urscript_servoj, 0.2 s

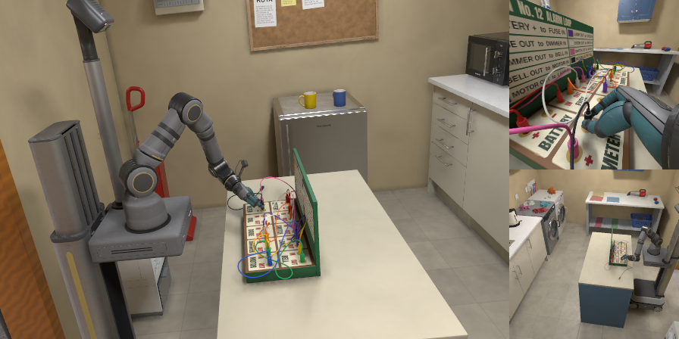R joints -28 40 21 120 98 -74 33, 429 139 62, 71 -3 -70, 2 -100 6, 1, tips 15 30 104, 13 49 106, 5 38 52. Torso joints 544. Base. Camera 448 -1255 756, -2 93 -37, 100 -2 -9
servoj([-0.4890, 0.6940, 0.3647, 2.0940, 1.7178, -1.2839, 0.5832])
rq_move(251)
set_thumb([0.015, 0.030, 0.104])
set_index([0.013, 0.049, 0.106])
set_middle([0.005, 0.038, 0.052])
set_torso([0.544])
set_base([0.000, 0.000, 0.0000])

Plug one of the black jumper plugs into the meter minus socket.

servoj([-0.4955, 0.7259, 0.3565, 2.0791, 1.7053, -1.2809, 0.5995])
rq_move(255)
set_thumb([0.015, 0.045, 0.098])
set_index([0.016, 0.032, 0.099])
set_middle([0.005, 0.038, 0.053])
set_base([0.000, 0.000, -0.0001])
